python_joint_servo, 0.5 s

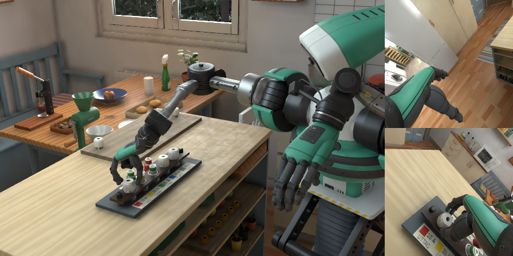R joints 125 83 -125 116 -126 83 -89, 463 -437 78, -1 0 -100, 57 -82 -1, 43, tips 15 18 124, 24 76 125, 6 76 125, -10 40 66, -21 39 60. L joints 108 58 -67 121 80 -98 60, 443 170 298, 0 0 -100, -100 0 0, 96, tips 15 12 123, 21 -106 124, 4 -106 125, -13 -107 122, -28 -104 102. Torso joints 260. Base. Camera 1086 639 747, -59 -72 -38, -77 64 -2
right.servo_j([2.187, 1.448, -2.180, 2.028, -2.207, 1.454, -1.548])
right.gripper.move(0.043)
right.move_thumb(0.015, 0.018, 0.124)
right.move_index(0.024, 0.076, 0.125)
right.move_middle(0.006, 0.076, 0.125)
right.move_ring(-0.010, 0.040, 0.066)
right.move_little(-0.021, 0.039, 0.060)
left.servo_j([1.892, 1.009, -1.171, 2.116, 1.392, -1.710, 1.051])
left.gripper.move(0.096)
left.move_thumb(0.015, 0.012, 0.123)
left.move_index(0.021, -0.106, 0.124)
left.move_middle(0.004, -0.106, 0.125)
left.move_ring(-0.013, -0.107, 0.122)
left.move_little(-0.028, -0.104, 0.102)
torso.move(0.260)
base.move(0.000, 0.000, 0.000)

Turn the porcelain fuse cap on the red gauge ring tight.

right.servo_j([2.147, 1.705, -2.087, 1.985, -1.910, 0.952, -2.694])
right.move_thumb(0.015, 0.017, 0.124)
right.move_index(0.024, 0.075, 0.125)
left.servo_j([1.892, 1.009, -1.171, 2.116, 1.391, -1.710, 1.050])
